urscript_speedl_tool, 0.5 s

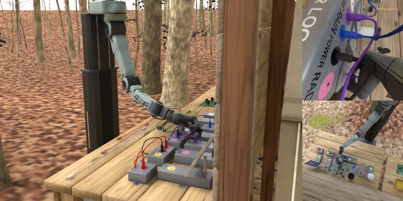R 216 555 1540, 38 52 -77, 91 -6 41, 1, tips 22 41 129, 25 67 131, 8 54 76, -13 51 68. Base. Camera 625, 0 23 97, 100 2 0

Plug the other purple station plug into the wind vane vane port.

speedl(in_tool([0.013, -0.002, 0.005, -0.10, 0.37, 0.22]), a=5)
rq_move(255)
set_thumb([0.000, 0.004, -0.002])
set_index([0.000, -0.002, -0.003])
set_middle([0.000, 0.000, 0.000])
set_ring([0.000, 0.000, -0.003])
set_base([0.000, 0.000, 0.000])
